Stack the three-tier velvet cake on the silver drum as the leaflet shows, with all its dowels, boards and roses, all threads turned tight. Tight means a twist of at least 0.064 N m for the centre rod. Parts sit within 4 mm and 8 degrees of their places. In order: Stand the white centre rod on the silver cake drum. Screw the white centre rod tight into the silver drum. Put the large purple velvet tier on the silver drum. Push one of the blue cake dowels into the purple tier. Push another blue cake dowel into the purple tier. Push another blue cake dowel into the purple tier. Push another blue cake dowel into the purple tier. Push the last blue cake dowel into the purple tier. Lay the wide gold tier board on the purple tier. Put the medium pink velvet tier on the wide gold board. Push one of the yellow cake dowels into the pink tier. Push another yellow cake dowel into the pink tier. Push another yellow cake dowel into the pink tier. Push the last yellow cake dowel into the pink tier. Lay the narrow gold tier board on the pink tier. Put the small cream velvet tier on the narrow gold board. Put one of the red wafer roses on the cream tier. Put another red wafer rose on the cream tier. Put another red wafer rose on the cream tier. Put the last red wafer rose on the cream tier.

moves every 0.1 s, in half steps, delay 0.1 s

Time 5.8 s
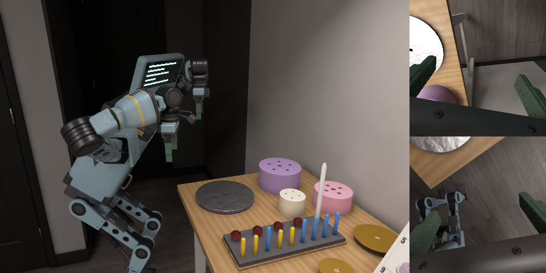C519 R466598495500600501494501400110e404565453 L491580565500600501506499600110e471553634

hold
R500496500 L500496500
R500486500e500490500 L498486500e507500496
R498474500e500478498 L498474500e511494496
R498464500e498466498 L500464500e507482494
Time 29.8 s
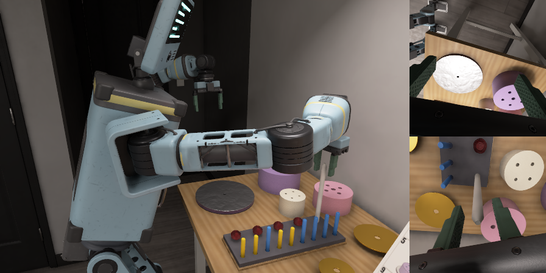C519 R591603456499600500444499583040e544554397 L501576575506599485594500535110e431543614

hold
hold
R500498500500498500493
hold
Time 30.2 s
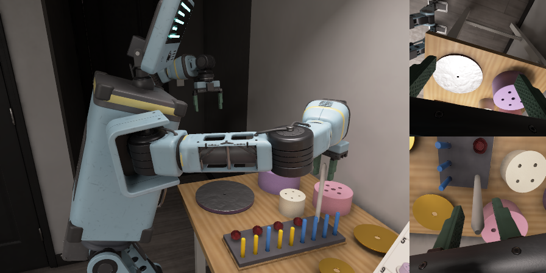C519 R591603456499600500444500583040e544555397 L501576575506599485594500535110e431543614

R500500500500500500493
R500500500500500500493
hold
R500500500500500500493
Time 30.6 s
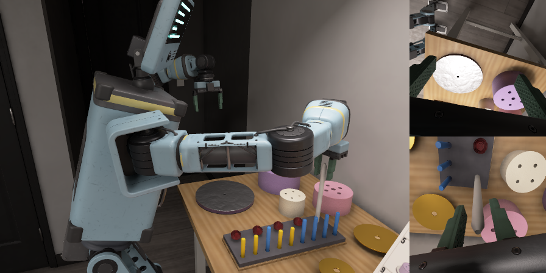C519 R591603456499600500443500582026e544555397 L501576575506599485594500535110e431543614

R500500500500500500493
hold
R500500500500500500493
hold
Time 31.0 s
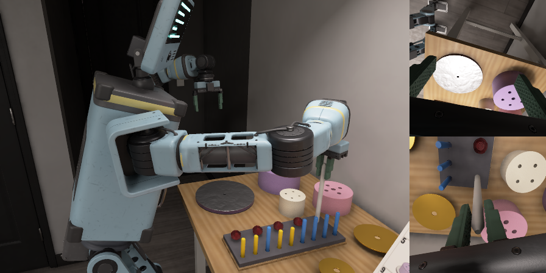C519 R591603456499600500443500582014e544555397 L501576575506599485594500535110e431543614

R500500500500500500495
hold
R500500500500500500495
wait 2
R500484500
R498466500
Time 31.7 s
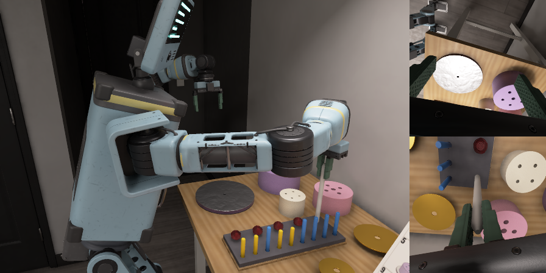C519 R591603456499600500443500582013e544554397 L501576575506599485594500535110e431544614

R484450503500496500500e496472499
R467444509500490500500e495468495
R440450515500480500500e493476485
R416466520498474500500e491486479
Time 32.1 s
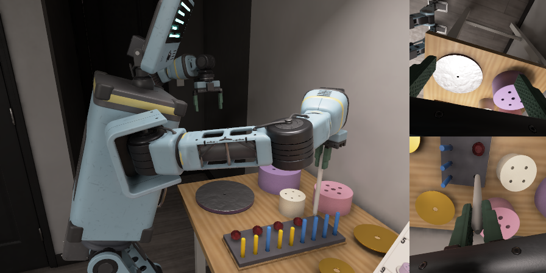C519 R586592458499600500439500579013e542549395 L501576575506599485594500535110e431543614

R405466522500470500500e492484481
R405470524500470502500e493484487
R405472526500470502500
R404472529500470502500
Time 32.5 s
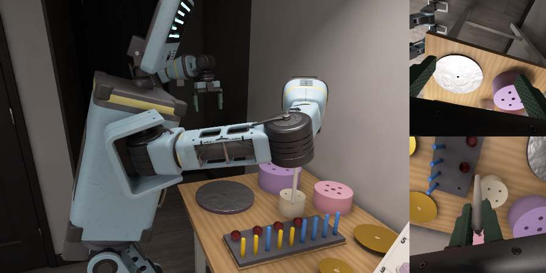C519 R565585462499600499423500563013e541545392 L501576575506599485594500535110e431543614

R405480535498468502500
R409486542498468500500
R413494551500468500500e507484541
R417502561500468502500e509488551
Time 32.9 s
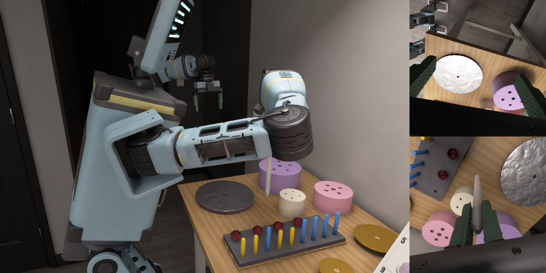C519 R545581471500600498410501543013e542542398 L501576575506599485594500535110e431543614

R424514567500468502500e510494565
R429520570500468500500e508496574
R434524573500470500500e505500581
R436524575500470500500e502504585
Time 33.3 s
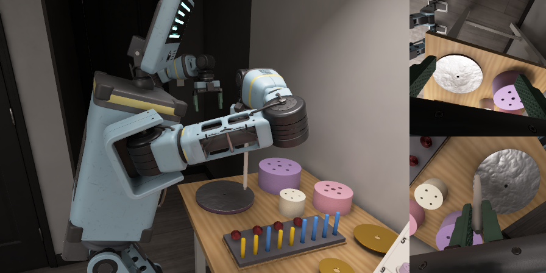C519 R529584486500600498402501519013e544541415 L501576575506599485594500535110e431543614

R436524575500470502500e498506586
R441526570500472502500e494508579
R452528555502478500500
R467532538502486500500
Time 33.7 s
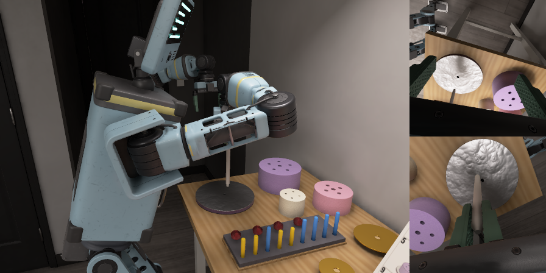C519 R516590501500600498400500498013e542543432 L501576575506599485594500535110e431543614

R484534520500492500500
R495530507
R500518500
hold
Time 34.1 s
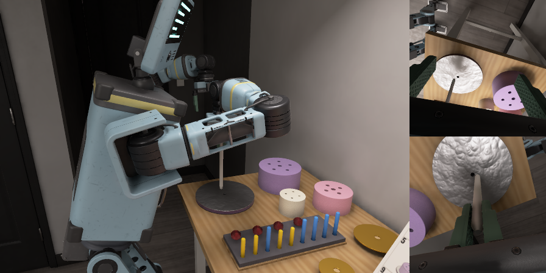C519 R512597505500600498400500492013e542546436 L501576575506599485594500535110e431543614

hold
hold
R510506500
R518512498
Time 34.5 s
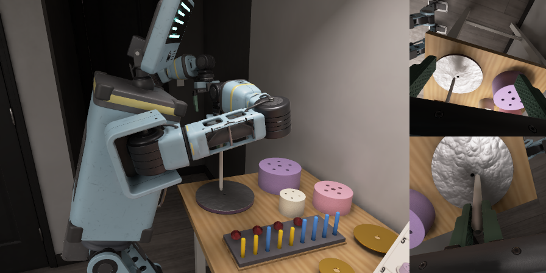C519 R513597505500600498400500492013e543547436 L501576575506599485594500535110e431543614

R518514498
R514514499
R506514501
R500514500
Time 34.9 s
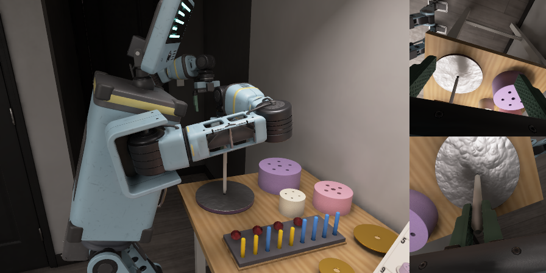C519 R516601505500600498400500493013e543549434 L501576575506599485594500535110e431543614

R500514500
R500512500
R500508500502500500500
hold
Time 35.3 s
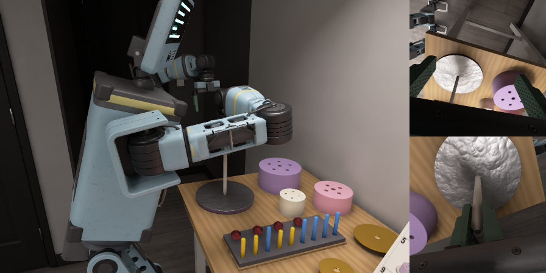C519 R516602505500600498400500493013e543550434 L501576575506599485594500535110e431543614

hold
R498508502500544500500e500494500
R498508502502588500500e498490500
R498508502502604500500e498488498
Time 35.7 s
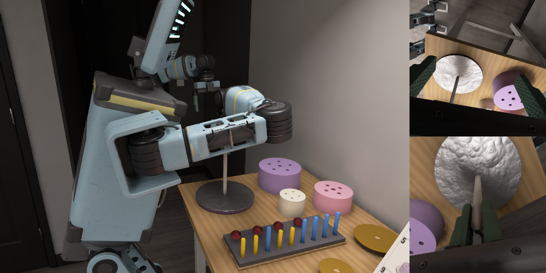C519 R516602505500600498403501525013e543549434 L501576575506599485594500535110e431544614

R498508502500606500500e498486498
R498508502500606500500e498488500
R498508502500606500500e498488500
R498508502500606500500e498486498
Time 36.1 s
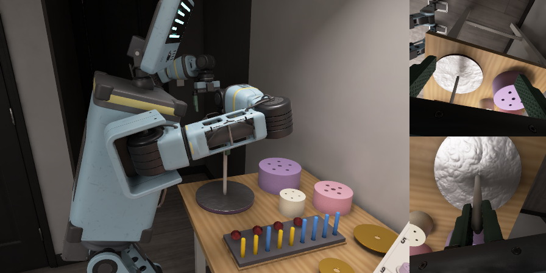C519 R516602505500600498451502587013e543545434 L501576575506599485594500535110e431544614

R498508502500606500500e498488498
R498510502500606500500e498488498
R498510502500606500500e496486501
R498510502500606500500e496486501
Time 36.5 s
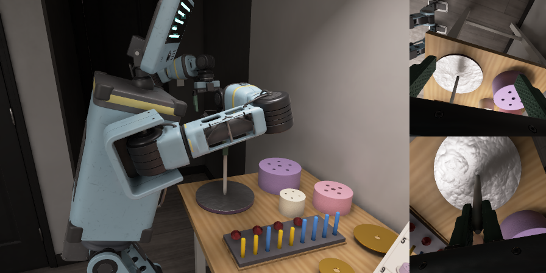C519 R516603505500600498528502596013e542541434 L501576575506599485594500535110e431543614

R498510502500606500500e496484501
R498510502500606500500e496484501
R498510500500604500500e494482501
R498510500500606500500e494484501
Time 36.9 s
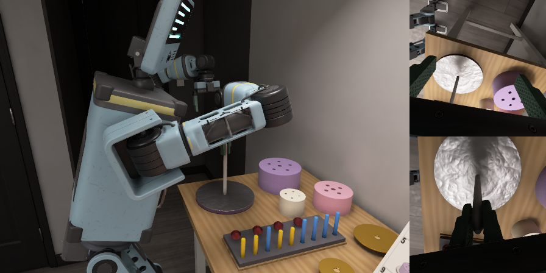C519 R516603505500600498588501547013e540537434 L501576575506599485594500535110e431544614

R498510502500606500500e495486503
R498510502500606500500e493482504
R498512502502606500500e491478504
R498512500500606500500e491478504
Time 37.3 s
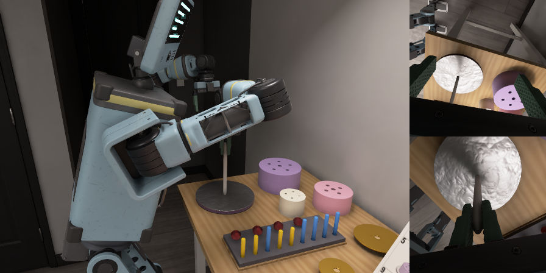C519 R516603505500600498595500469013e539532434 L501576574506599485594500535110e431543614

R498512500500606500500e491480504
R498512500500606500500e488478509
R498512500500606500500e488478509
R498512500500606500500e488478509
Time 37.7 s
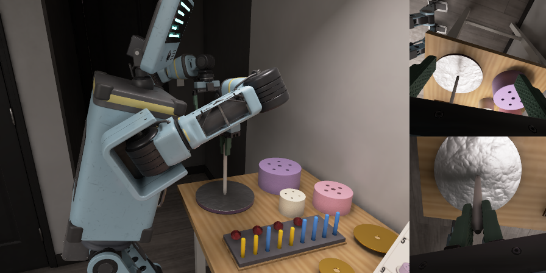C519 R516603505500600498534498406013e536527435 L501576575505599485594500535110e431544614

R498512502500604500500e484476510
R498512502500606500500e482474512
R498512500500606500500e482474510
R498514502500604500500e481472508
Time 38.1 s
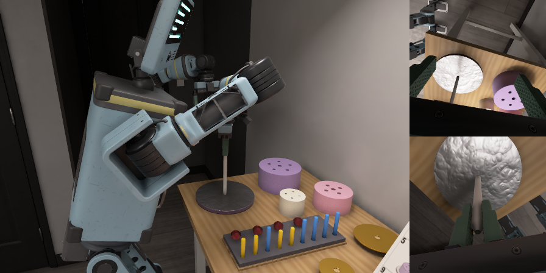C519 R516603505500600498465498406013e532520436 L501576574506599485594500535110e431544614

R498514502500598500500e478472513
R498514502500562500500
R498512502500522500500
hold
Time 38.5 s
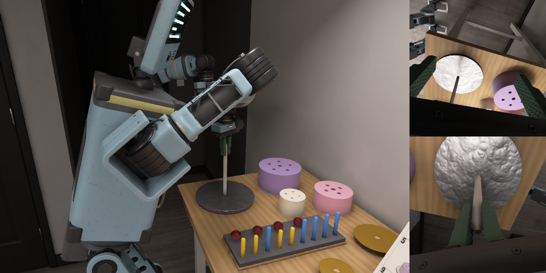C519 R516603505500600498427499432013e529516437 L501576574506599485594500535110e431544614

hold
R498512502500500500511
hold
hold
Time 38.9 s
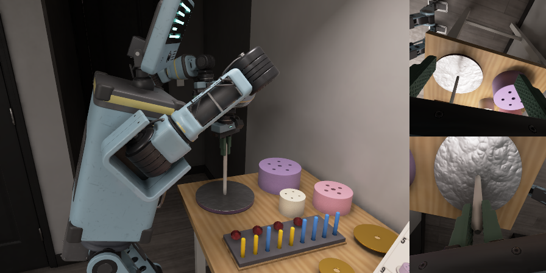C519 R516604505499600498426498432024e529517438 L501576575506599485594500535110e431544614

hold
R500500498500494500500
R500500498500456500500
R500500500500416500500
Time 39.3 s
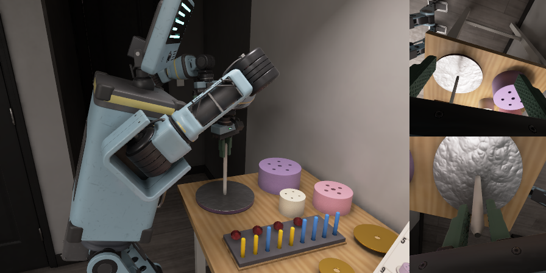C519 R516604505500600498437498422024e530518437 L501576575506599485594500535110e431544614

R502500502500400500500e520526490
R502500500500398500500
R500500500500398500500
R498502500498398500500
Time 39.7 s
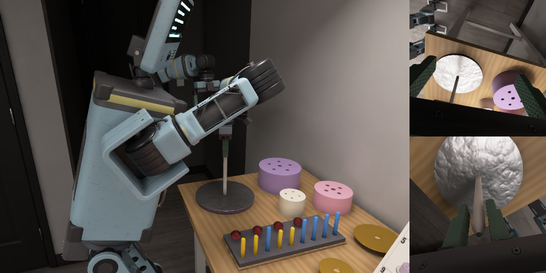C519 R516604505500600498510498400024e535525435 L501576575506599485594500535110e431543614

R500498500500398500500e512526499
R500500500500398500500
R500500500500398500500e511522496
R500500500500396500500
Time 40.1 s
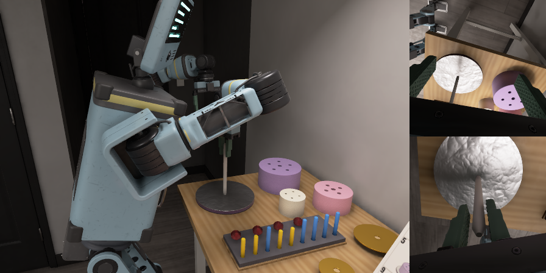C519 R516604505500600499577499436024e538531434 L501576575506599485594500535110e431543614

R500500500498396500500
R500498500500398500500e508520498
R500500500500398500500
R500500500500396498500
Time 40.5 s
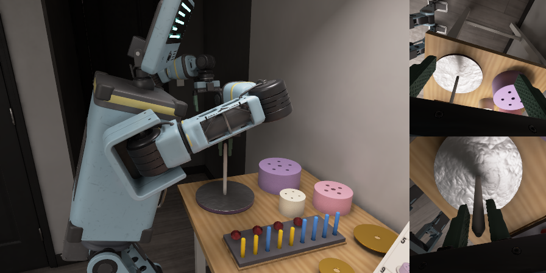C519 R516604505500600499600500510024e540536434 L501576575506599485594500535110e431543614

R500502500500396500500e506520501
R500500500500396500500
R500498500500398500500
R500500500498398500500e504516501
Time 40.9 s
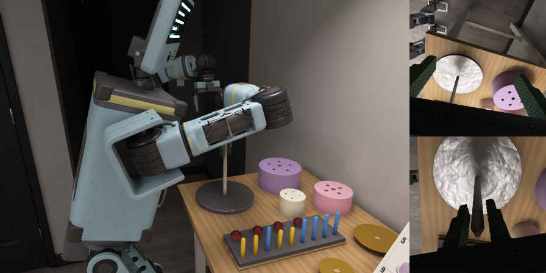C519 R516604505500600499563501578024e542541434 L501576575506599485594500535110e431544614

R500500500500398498500
R500500500500398500500
R500500500500396500500e503516503
R500500500500396500500
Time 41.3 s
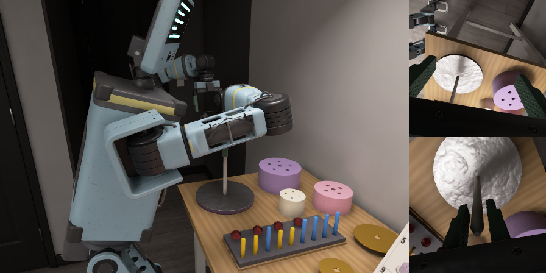C519 R516604505500600498489502599024e542544434 L501576575506599485594500535110e431543614

R500500500500396500500
R500500500500398500500e502514502
R500498500500398500500
R500498500500396500500
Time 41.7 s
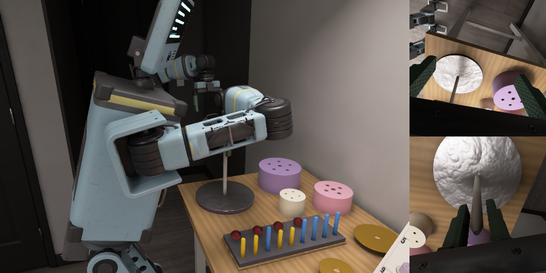C519 R516603505500600498416501554024e543548434 L501576575506599485594500535110e431543614

R500500500500398500500e502510500
R500500500500404500500
R500500500500440500500
hold
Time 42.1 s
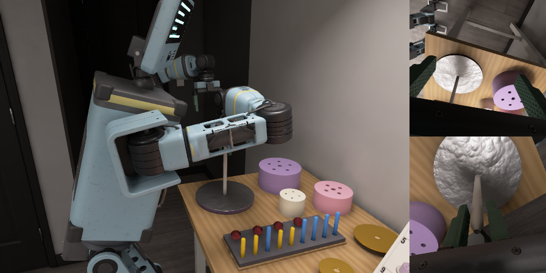C519 R516603505500600498400500502024e544550434 L501576575506599485594500535110e431543614

R500500500500498500500
R500500500500500500493
hold
R500500500500500500493
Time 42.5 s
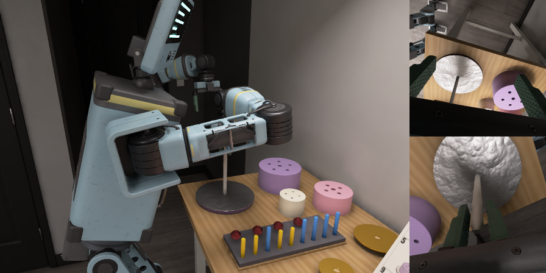C519 R516603505500600498400500501016e544550434 L501576575506599485594500535110e431543614

R500500500500500500493
hold
R498500500500500500495
hold
R500500500500500500495
R498500500500508500500
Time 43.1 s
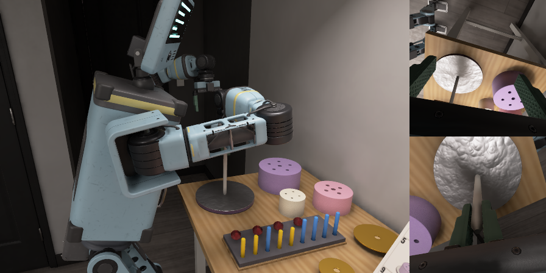C519 R516603505500600498400500501013e544550434 L501576575506599485594500535110e431543614

R500502500500546500500
R500502500500586500500e498486498
R498504500500604500500
R498504500500606500500
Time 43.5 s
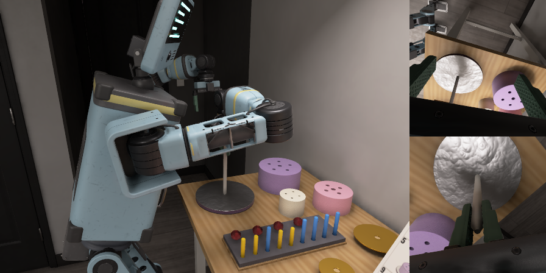C519 R516603505500600498415501553013e543548434 L501576575506599485594500535110e431543614

R498506500500606500500e498486500
R498506500500606500500
R498506500500606500500
R498506500500606500500e496482501
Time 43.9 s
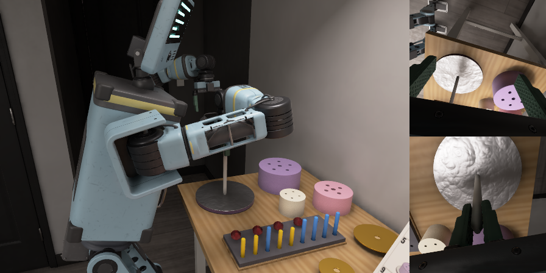C519 R516603505500600498480502598013e543545434 L501576575506599485594500535110e431544614

R496506501500606500500
R496506501500606500500
R497506503500606500500e494482501
R497506503500608500500
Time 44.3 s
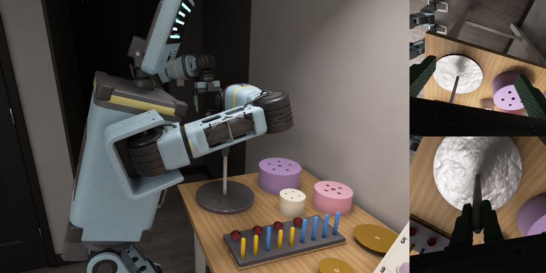C519 R516603504500600498557502582013e542541434 L501576575506599485594500535110e431543614

R497506503500608500500e494480501
R497506503500606500500
R498506502500606500500e493480504
R499506504500606500500
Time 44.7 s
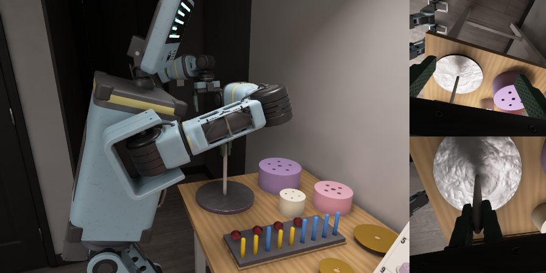C519 R516604504500600498599501513013e540536434 L501576575506599485594500535110e431543614

R499506504500606500500
R499506504502606500500e489476506
R499506504502606500500
R501506504500606500500
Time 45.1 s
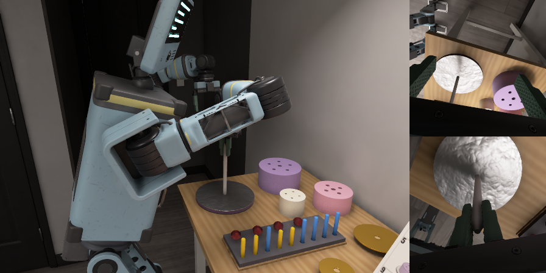C519 R516604504500600498578499437013e538531434 L501576575506599485594500535110e431543614

R501506504500608500500e487474507
R500506502500608498500
R500506502500606498500
R500506502500606500500e483470506
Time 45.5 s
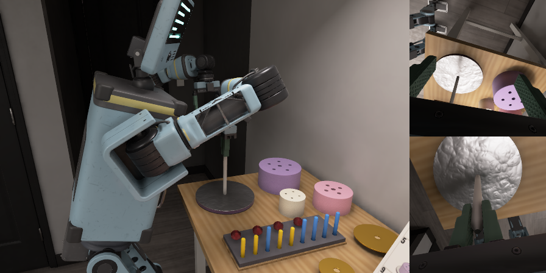C519 R516604505500600498508498400013e535526435 L501576575506599485594500535110e431544614

R500506502502606500500
R500506502500606498500e480470510
R502506502500608498500e476466511
R502506500500600500500
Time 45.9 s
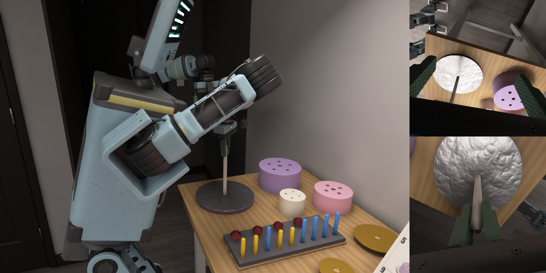C519 R516604505499600498432498426013e531519437 L501576575505599485594500535110e431543614

R500506500500562498500
hold
hold
hold
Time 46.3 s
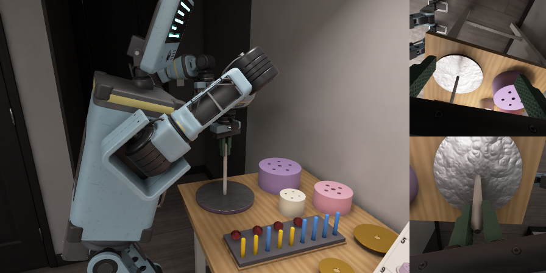C519 R516604505500600498415499448013e529516438 L501576575506599485594500535110e431543614

R500504500500498500511
hold
hold
hold
R500500500500492498500
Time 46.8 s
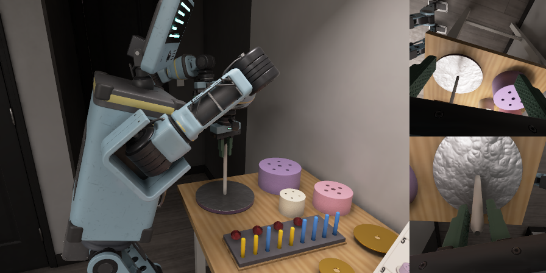C519 R516604505500600498415499447024e529516438 L501576575506599485594500535110e431543614

R500500500500454500500
R500500500500414500500e517522492
R502500500500398500500
R500500500500394500500
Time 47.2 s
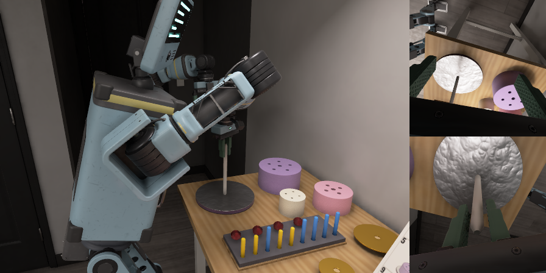C519 R516604505500600498446499416024e532521436 L501576575506599485594500535110e431543614

R500500500498394500500e519530494
R500500500498394500500
R500500502500394500500
R500502500500394500500e514528497
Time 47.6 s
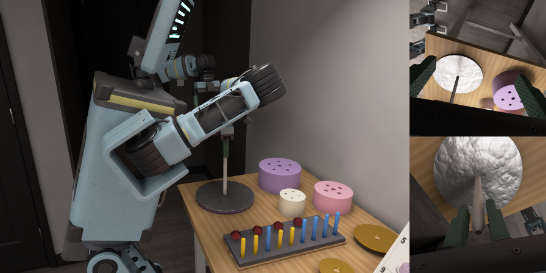C519 R516604505500600498524498403024e537528435 L501576575506599485594500535110e431543614

R500500500500394500500
R500500500500394500500
R500502500498394500500e510522498
R500500500498392500500
